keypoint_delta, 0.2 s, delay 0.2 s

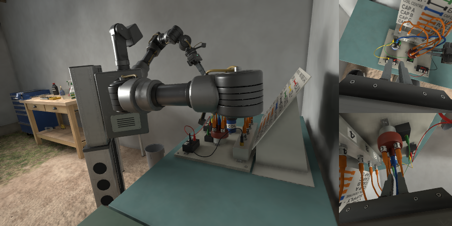R 208 248 844, 42 54 73, -87 0 50, 12. L 195 67 1085, 44 87 -23, -46 0 -89, 18. Base. Camera 1237, -2 26 97, 100 9 0

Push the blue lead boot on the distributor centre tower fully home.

R499505502504499499505498500 L500500500 B500500500
